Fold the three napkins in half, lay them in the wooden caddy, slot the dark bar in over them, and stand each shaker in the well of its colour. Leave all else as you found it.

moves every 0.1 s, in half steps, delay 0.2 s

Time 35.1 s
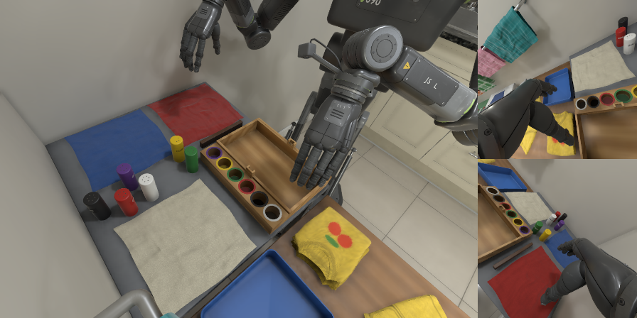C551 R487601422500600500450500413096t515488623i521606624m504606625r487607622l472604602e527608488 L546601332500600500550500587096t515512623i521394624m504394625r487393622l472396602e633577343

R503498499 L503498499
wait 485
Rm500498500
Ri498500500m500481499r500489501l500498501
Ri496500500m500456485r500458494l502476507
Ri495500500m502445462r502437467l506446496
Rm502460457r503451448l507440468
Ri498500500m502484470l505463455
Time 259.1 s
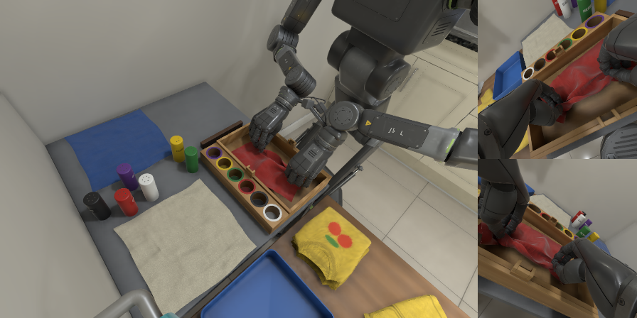C551 R534649382488598483425480437000t518553619i523560626m504554624r487553622l472554609e553614485 L556649356507599513576486564000t518451620i523439626m504444624r488446622l473445609e631574318

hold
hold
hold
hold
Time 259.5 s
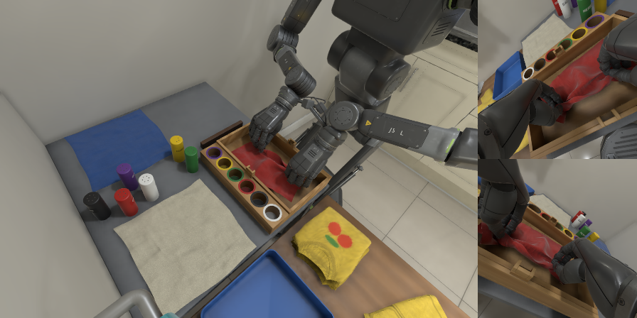C551 R534649382488598483425480437000t518553619i523560626m504554624r487553622l472554609e553614485 L556649356507599513576486564000t518451620i523439626m504444624r488446622l473445609e631574318

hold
Rt501515492i497482493m501495498l500501500 Lt501482491i497519493m500505498l500499500
Rt500505498i498487496m501498500r500503500l500503500 Lt499492496i498513495m500502499r500498500l499497500
Rt498489504i499495499m500503501r500506500l500506500 Lt498508503i499505499m500498501r500494500l500494500
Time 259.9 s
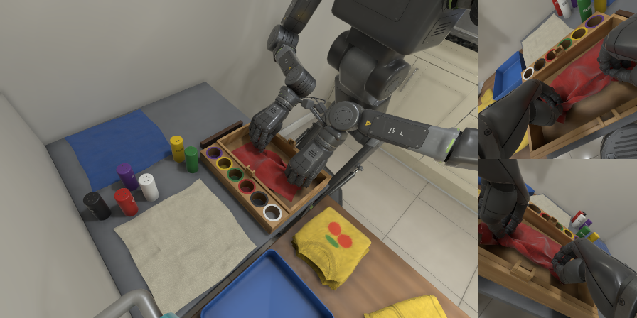C551 R534649382488598483425480437000t518553619i522560626m504554624r487553622l472554609e553614485 L556649356507599513576486564000t518451620i523439626m504444624r488446622l473445609e631574318

Rt498482505i500499499m500505501r500507500l500506500 Lt498515504i499501499m500496501r500493500l500494500
Rt498480505m500505501 Lt497517504m500495501l500495500
Rt499487503 Lm500496501
Rt500493501i500503501m500504501r500503500l500503500 Lt499507501i500496501m500496501r500497500l500496500
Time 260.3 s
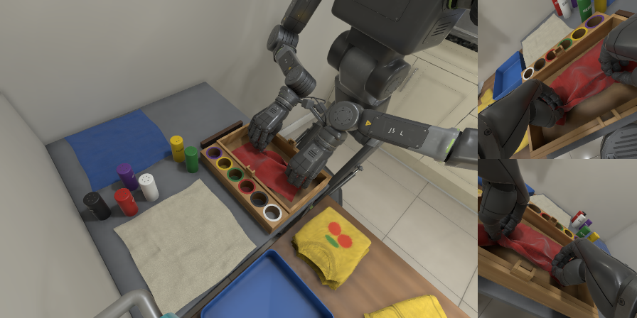C551 R534649382488598483425480437002t515541623i521558625m504558625r487559622l472561609e553614485 L556649356507599513576486564004t516461623i521441625m504442625r488440622l473439609e631574318

R497498501t500498500m500503500 Lt500503500r500497500
R497496501t500497500i500504500m500504500r500504500l500504500 L499498502t500503500i500495500m500496500r500495500l500496500
R496494500l500503500 L499496502t500503500i500496500m500496500r500496500l500496500
R497490498t500497500i500503500m500503500r500503500l500503500 L499494502e495492497
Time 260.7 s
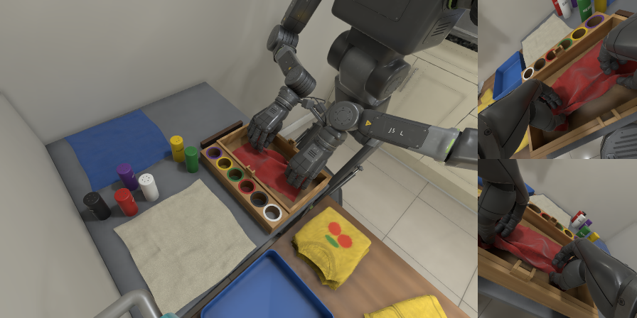C551 R533649382488598483425480437015t515532625i521561626m504562626r487562622l472564609e553614485 L556649356507599513576486564018t515470624i521437626m504437626r488437622l472434609e631574318

R497488498t500497500i500503500m500503500r500503500l500503500 L500490500t500504500i500497500m500497500r500497500l500497500
R497484498t500497500i500504500m500503500r500503500l500504500 L498486499i500497500m500497500r500497500l500497500
R496482500t500497500i500504500m500503500r500503500 L497482501
R496478500t500497500i500503500m500503500r500503500l500503500 L497478501
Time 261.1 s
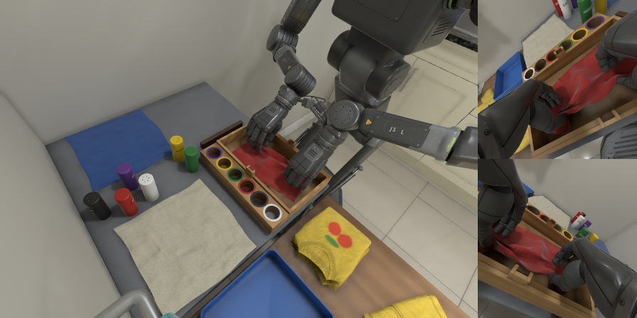C551 R533647381488598483425480437022t515528625i521565625m504566626r487566622l472568609e552614485 L556648356507599513575486564026t515474624i521433625m504433625r488432622l472430609e630573317

R494472498i500502500 L496472500
R492466497 L493464496
R493460496 L492458495
R493458496 L492454495
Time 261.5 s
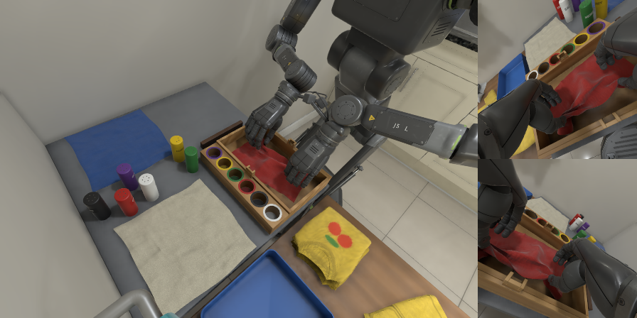C551 R532643381488598483425480437028t515525625i521569625m504569626r487569622l472571609e551613484 L555643355507599513575486564029t514475624i521431626m504431626r488431622l472429609e630571317

R493456496e484492485 L490454494
R492458495e481492485 L488454492
R490462496 L488460492
R493470496 L489470495
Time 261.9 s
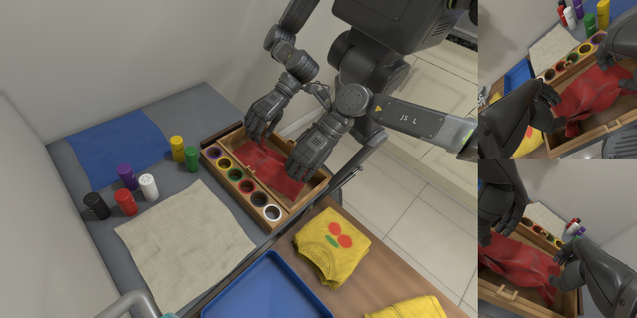C551 R531634379488598483425480437029t515525625i521569625m504569626r487570622l472571609e549612481 L554635353507599513576486564029t514475624i521431626m504431626r488431622l472429609e630568315

L494484498
R499494502
hold
L501498503
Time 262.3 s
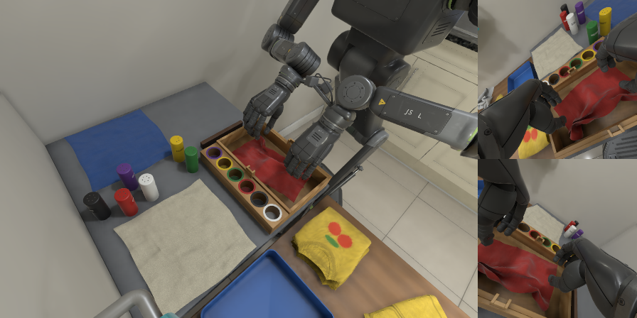C551 R530630378488598483425480437029t515525625i521569625m504569626r487570622l472571609e547611478 L552630352507599513576486564029t514475624i521431626m504431626r488431622l472429609e630565314

hold
hold
hold
hold
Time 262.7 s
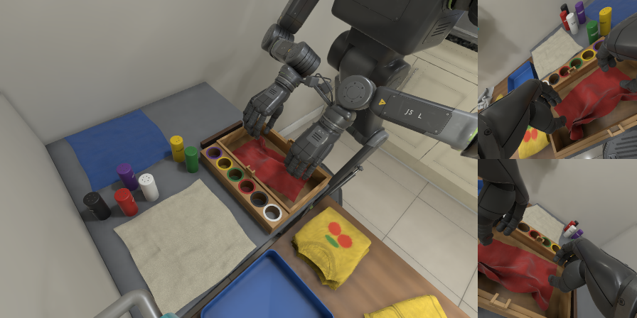C551 R529630378488598483425480437029t515525625i521569625m504569626r487570622l472571609e547611478 L552630352507599513576486564029t514475624i521431626m504431626r488431622l472429609e630565314

hold
hold
hold
hold
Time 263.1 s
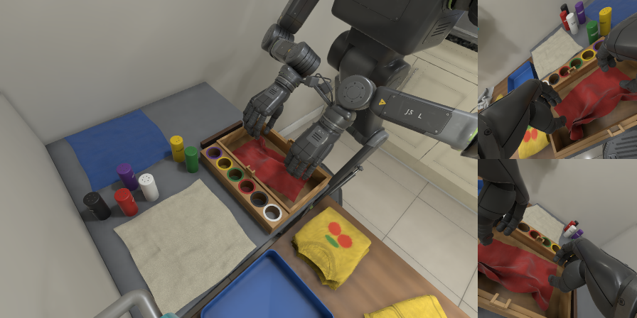C551 R529630378488598483425480437029t515525625i521569625m504569626r487570622l472571609e547611478 L552630352507599513576486564029t514475624i521431626m504431626r488431622l472429609e630565314

hold
hold
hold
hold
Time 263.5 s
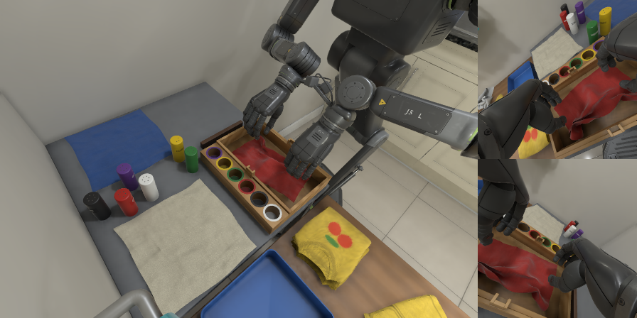C551 R529630378488598483425480437029t515525625i521569625m504569626r487570622l472571609e547611478 L552630352507599513576486564029t514475624i521431626m504431626r488431622l472429609e630565314

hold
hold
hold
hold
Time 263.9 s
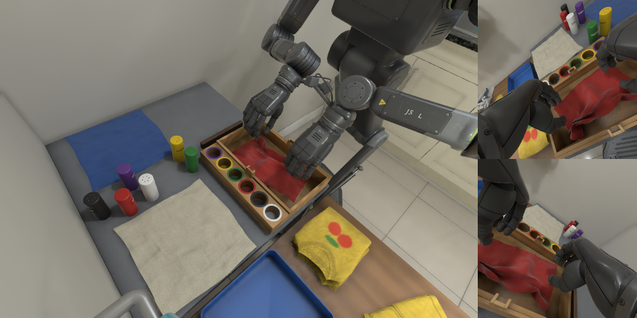C551 R529630378488598483425480437029t515525625i521569625m504569626r487570622l472571609e547611478 L552630352507599513576486564029t514475624i521431626m504431626r488431622l472429609e630565314

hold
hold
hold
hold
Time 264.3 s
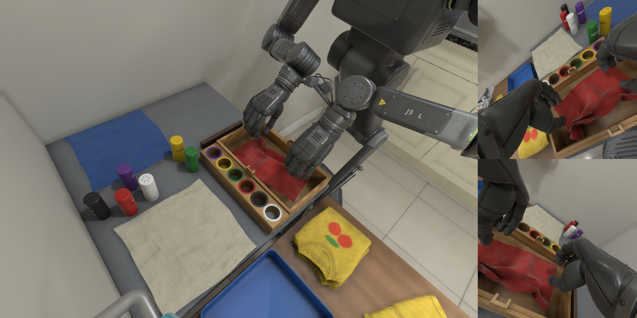C551 R529630378488598483425480437029t515525625i521569625m504569626r487570622l472571609e547611478 L552630352507599513576486564029t514475624i521431626m504431626r488431622l472429609e630565314

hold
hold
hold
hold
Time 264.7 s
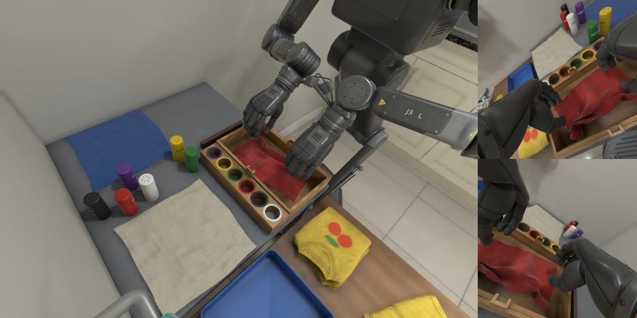C551 R529630378488598483425480437029t515525625i521569625m504569626r487570622l472571609e547611478 L552630352507599513576486564029t514475624i521431626m504431626r488431622l472429609e630565314

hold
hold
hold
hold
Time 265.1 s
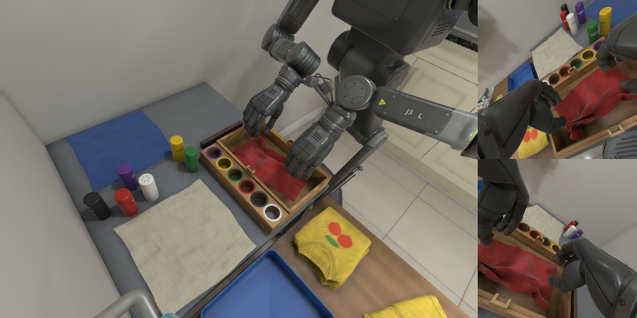C551 R529630378488598483425480437029t515525625i521569625m504569626r487570622l472571609e547611478 L552630352507599513576486564029t514475624i521431626m504431626r488431622l472429609e630565314

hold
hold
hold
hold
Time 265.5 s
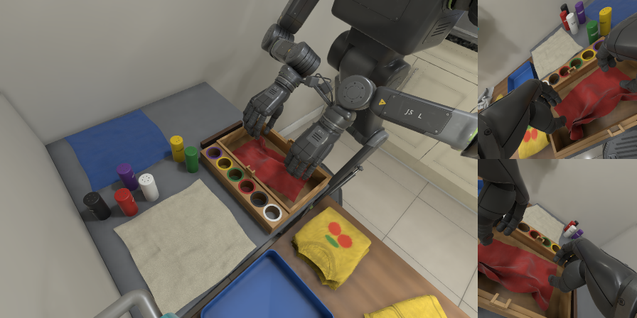C551 R529630378488598483425480437029t515525625i521569625m504569626r487570622l472571609e547611478 L552630352507599513576486564029t514475624i521431626m504431626r488431622l472429609e630565314

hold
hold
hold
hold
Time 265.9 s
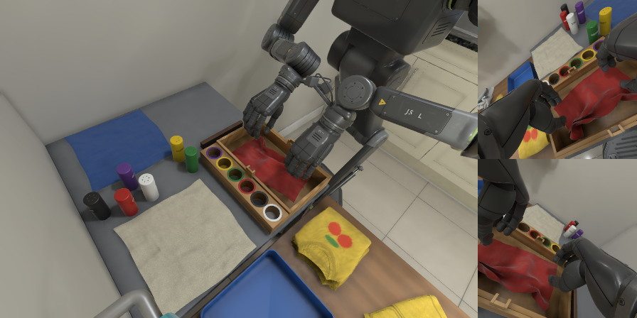C551 R529630378488598483425480437029t515525625i521569625m504569626r487570622l472571609e547611478 L552630352507599513576486564029t514475624i521431626m504431626r488431622l472429609e630565314

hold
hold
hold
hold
